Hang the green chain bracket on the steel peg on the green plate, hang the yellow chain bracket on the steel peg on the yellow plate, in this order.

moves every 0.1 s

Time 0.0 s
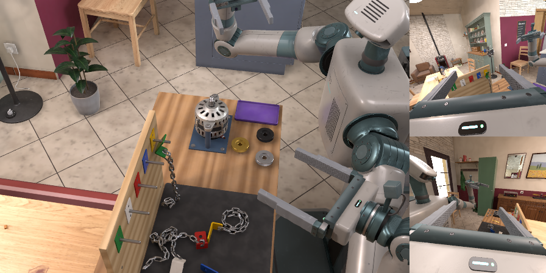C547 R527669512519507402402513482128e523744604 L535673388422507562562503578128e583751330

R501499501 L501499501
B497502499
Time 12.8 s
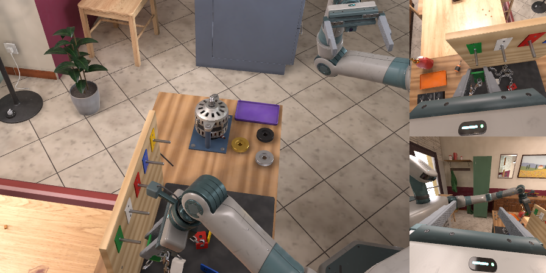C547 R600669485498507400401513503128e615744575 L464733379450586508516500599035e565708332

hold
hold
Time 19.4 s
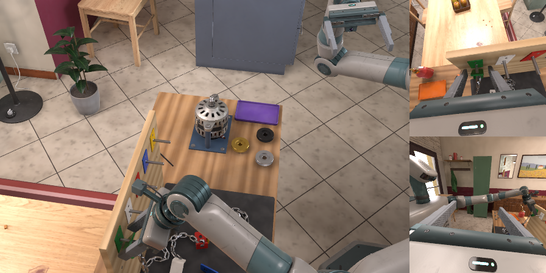C547 R600669484498507400401513503128e616744575 L453733381443582509516500599063e562708339

L525474496
L533468495
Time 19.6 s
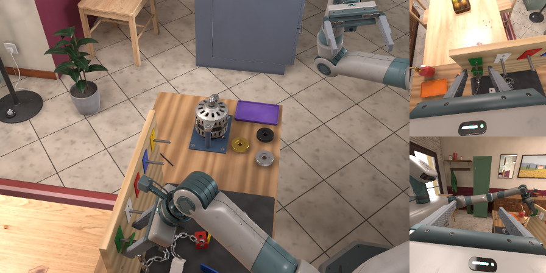C547 R600669485498507400401513503128e616744575 L456729381443582509516500599063e563707336

L540467497500500501500
L545473501500500501496
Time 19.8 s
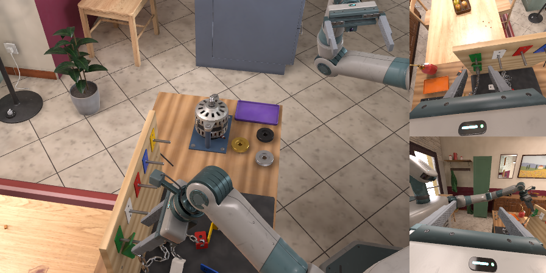C547 R601669484498507400401513503128e616744575 L464722380442581509516500599063e565705332

L545494513500501502500
L543517524501501503496
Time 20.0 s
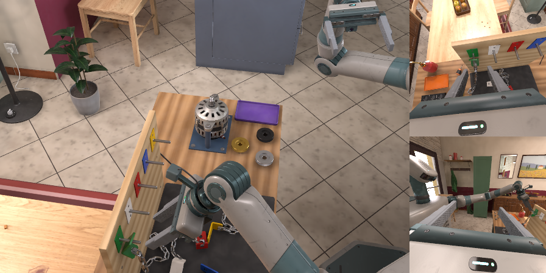C547 R601669484498507400401513503128e615744575 L471721382441580509516500599055e568706328

L540537532501501504500
L538546536501502504497
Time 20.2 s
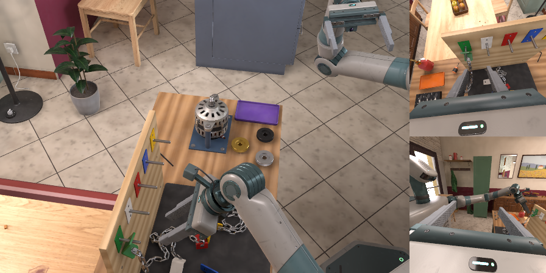C547 R601669484498507400401513503128e616744575 L476725386439579510516500599055e570710325

L537550538501502504500
L537550539502502504496
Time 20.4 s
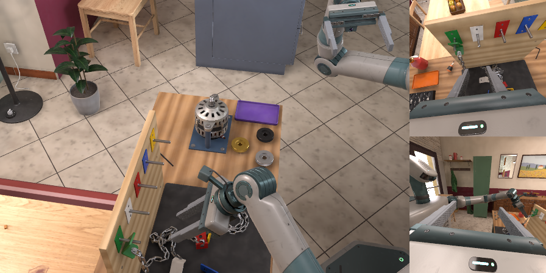C547 R600669484498507400401513503128e615744575 L483736394437577511517500598048e571715323

L537550539502502505500
L537550538502502505497
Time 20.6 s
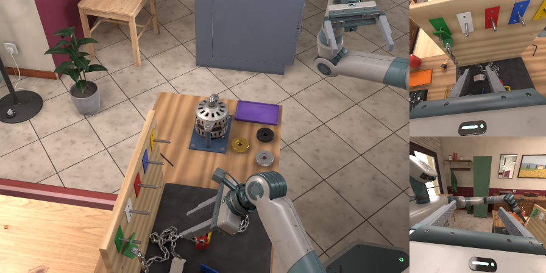C547 R600669484498507400401513503128e615744575 L489744400434575512518500598045e572721322

L537550538501502505500
L536549538501502505497
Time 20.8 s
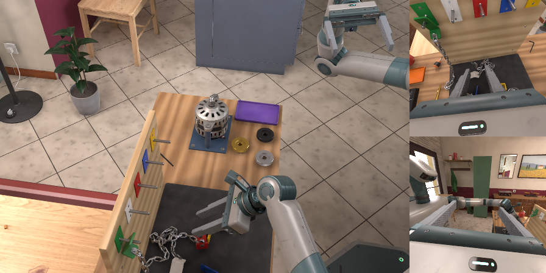C547 R600669484498507400401513503128e615744575 L493751405433573513519500598045e573726323

L536549538501502505500
L536549538501502505496
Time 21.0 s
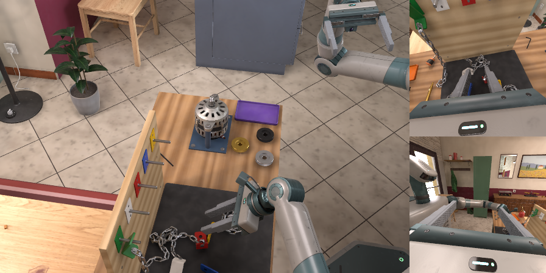C547 R600669484498507400401513503128e615744575 L499759412431571514520500598042e574732325

L536549538501502505500
L536549537501501505497
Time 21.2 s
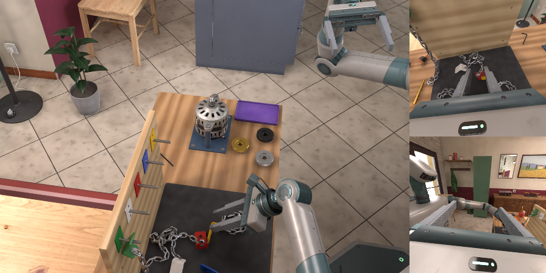C547 R600669485498507400401513503128e615744575 L506769420428568515521500598035e574739328

L534546535501501504500
L531541532501501504500
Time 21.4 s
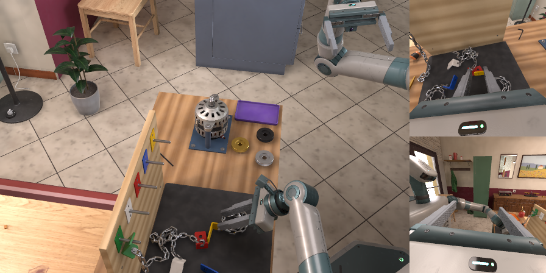C547 R600669485498507400401513503128e615744575 L512777425427566516522500598035e575746331

L524531525501501503500
L518522518501501503500
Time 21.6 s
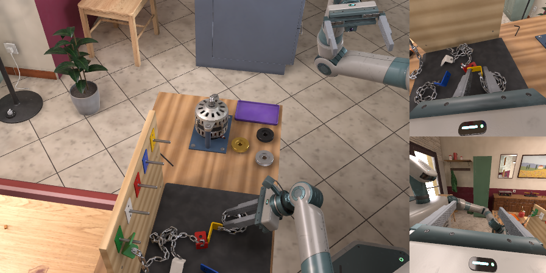C547 R600669485498507400401513503128e615744575 L516783430426565517522500598035e576752335

L510512510
L506506504
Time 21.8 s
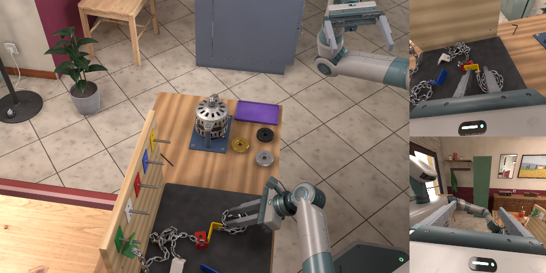C547 R600669485498507400401513503128e615744575 L517785431425564517522500597035e576754336

hold
hold
hold
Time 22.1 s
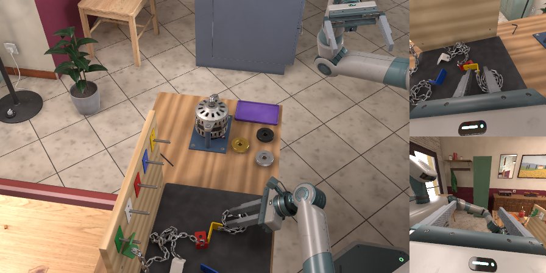C547 R600669485498507400401513503128e615744575 L517785431425564517522500597035e576755337

hold
hold
L500499499
hold
hold
L501499499
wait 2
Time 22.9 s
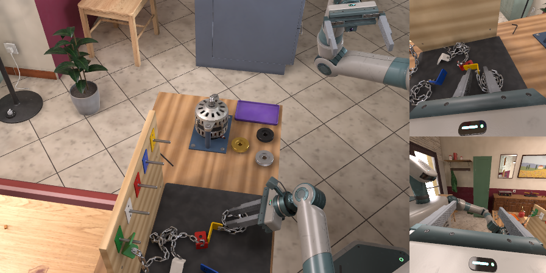C547 R600669485498507400401513503128e615744575 L517785431425564517523500597035e577755336

L496503500
L491508501
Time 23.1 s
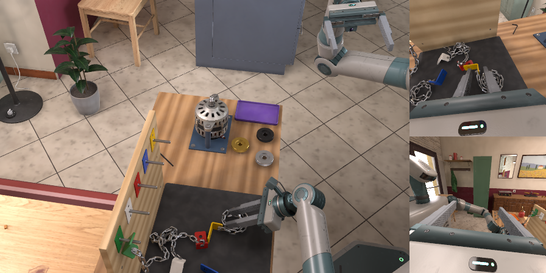C547 R600669485498507400401513503128e615744575 L516786431425564517523500597035e577755336

L486512502e498500503
L483514503e496497504
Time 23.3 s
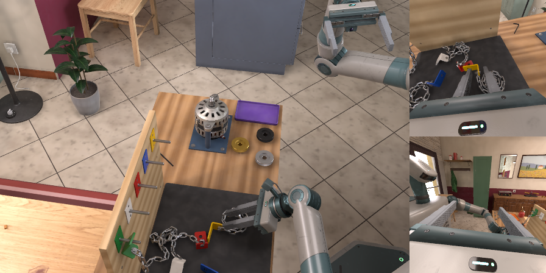C547 R600669485498507400401513503128e615744575 L514788432425564517523500597035e577755337

L483514503e495494504
L484513503e494493504
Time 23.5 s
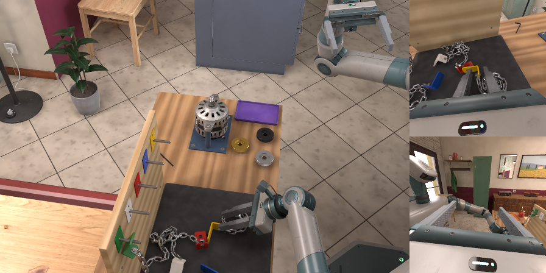C547 R600669485498507400401513503128e615744575 L511791432425564517522500597035e576755337

L486511503e494493504
L488509503e495495504
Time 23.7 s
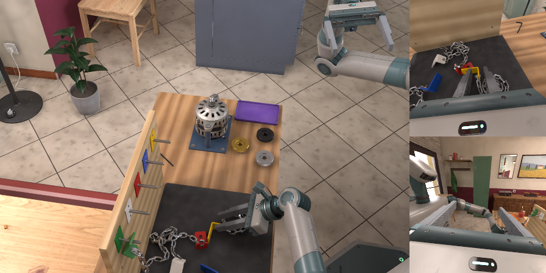C547 R600669485498507400401513503128e615744575 L509792433425564517522500597035e575753338

L490508502e495495504
L492507501e496495503
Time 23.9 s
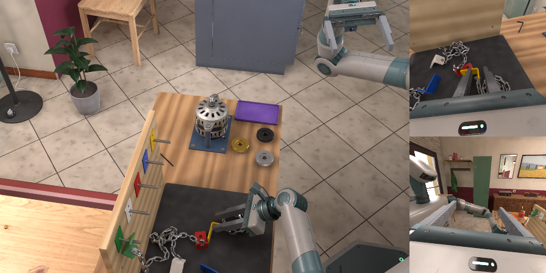C547 R600669485498507400401513503128e615744575 L507794433425564517522500597035e574753338

L495504501
L498502500
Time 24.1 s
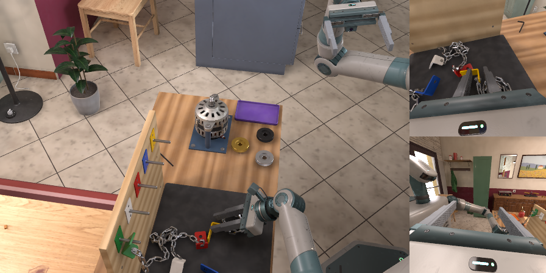C547 R600669485498507400401513503128e615744575 L506795434425564517523500597035e573752339

hold
L501499499500500500465
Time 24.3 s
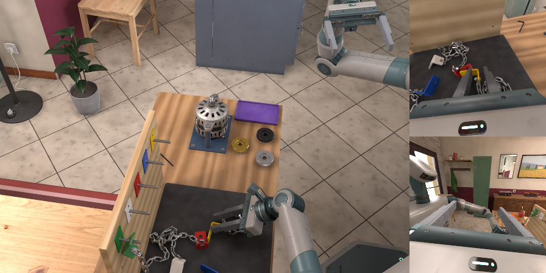C547 R600669485498507400401513503128e615744575 L505795434425564517523500597035e573752339

hold
hold
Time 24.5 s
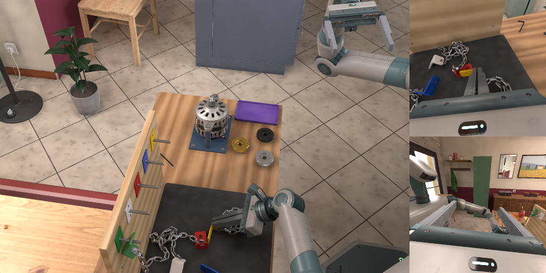C547 R600669485498507400401513503128e615744575 L506795434425564517523500597003e573752339

hold
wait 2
L501490499
